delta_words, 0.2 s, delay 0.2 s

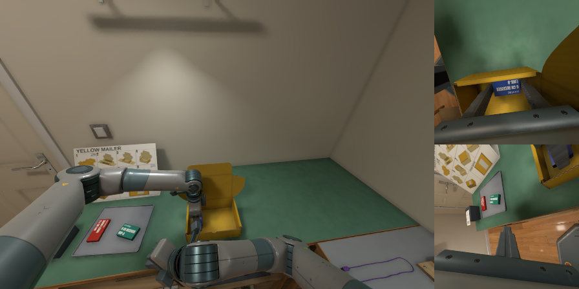R -211 564 199, -68 69 24, 65 72 -24, 0. L -92 668 405, 0 100 0, -12 0 99, 79. Base. Camera 684, 0 52 86, 100 0 0

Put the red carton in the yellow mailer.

R right 0 L left 1 up 30 tipaway 0 open 6 B500500500
